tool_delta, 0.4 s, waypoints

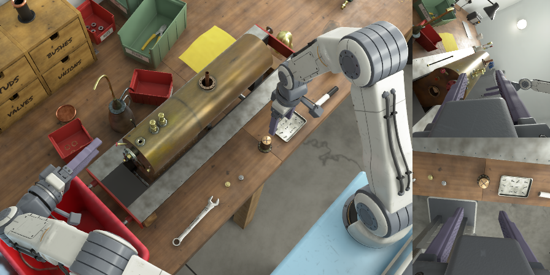R 206 1109 594, 0 100 -1, 69 0 72, 60. L -263 957 445, 56 18 81, 33 -94 -2, 49. Camera 1317, 0 90 44, 100 0 0

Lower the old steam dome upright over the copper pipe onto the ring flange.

R526504612500501500500 L500500500
